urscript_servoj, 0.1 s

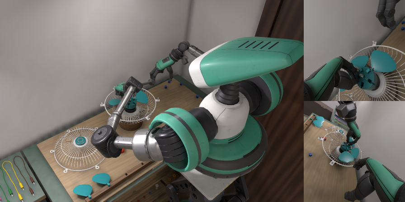R joints 43 42 -32 87 77 -76 -37, 529 -207 233, 0 1 -100, 50 87 1, 78, tips 15 0 124, 23 93 125, 6 93 125, -10 40 65, -22 39 59. L joints 57 24 -68 91 26 -70 49, 558 19 190, 9 5 -99, -97 23 -8, 0, tips 15 -39 124, 23 -55 126, 6 -51 124, -10 -43 56, -22 -42 51. Torso joints 399. Base. Camera -349 637 1159, 56 -49 -67, -64 -77 4
servoj([0.7454, 0.7337, -0.5554, 1.5231, 1.3435, -1.3326, -0.6527]) # right
rq_move(47) # right
set_thumb([0.015, 0.000, 0.124]) # right
set_index([0.023, 0.093, 0.125]) # right
set_middle([0.006, 0.093, 0.125]) # right
set_ring([-0.010, 0.040, 0.065]) # right
set_little([-0.022, 0.039, 0.059]) # right
servoj([0.9873, 0.4203, -1.1865, 1.5819, 0.4523, -1.2183, 0.8502]) # left
rq_move(255) # left
set_thumb([0.015, -0.039, 0.124]) # left
set_index([0.023, -0.055, 0.126]) # left
set_middle([0.006, -0.051, 0.124]) # left
set_ring([-0.010, -0.043, 0.056]) # left
set_little([-0.022, -0.042, 0.051]) # left
set_torso([0.399])
set_base([0.000, 0.000, 0.0000])

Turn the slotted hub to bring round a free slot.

set_middle([0.006, 0.094, 0.125]) # right
servoj([0.9984, 0.4521, -1.1836, 1.5626, 0.5692, -1.0931, 0.6609]) # left
set_thumb([0.016, -0.049, 0.121]) # left
set_index([0.021, -0.045, 0.121]) # left
set_middle([0.006, -0.050, 0.124]) # left
set_ring([-0.010, -0.042, 0.056]) # left
set_little([-0.021, -0.041, 0.051]) # left
set_base([0.000, 0.000, -0.0002])
